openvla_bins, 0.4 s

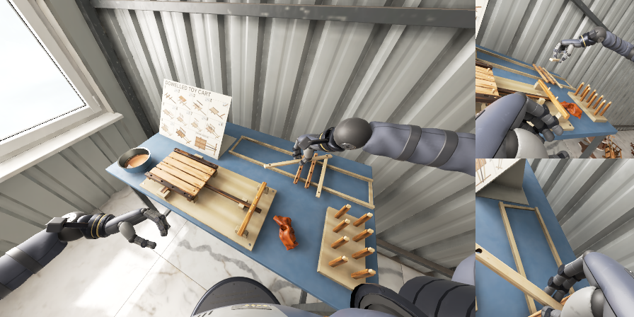R 225 5 577, 0 69 73, -23 -71 67, 10, tips 15 34 124, 24 58 125, 6 58 125, -10 43 56, -22 41 51. L -222 219 436, 80 59 -11, -57 69 -44, 20, tips 15 -29 124, 21 -64 126, 4 -64 125, -12 -65 122, -28 -67 110. Base. Camera 581, 0 -69 -73

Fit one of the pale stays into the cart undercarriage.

66 141 130 126 167 167 0 128 128 128 128 128 128 128 128 128 128 128 128 128 128 128 128 128 128 128 128 128 53 128 128 128 128 128 128 128 128 128 128 128 128 128 128 128 128 128 128
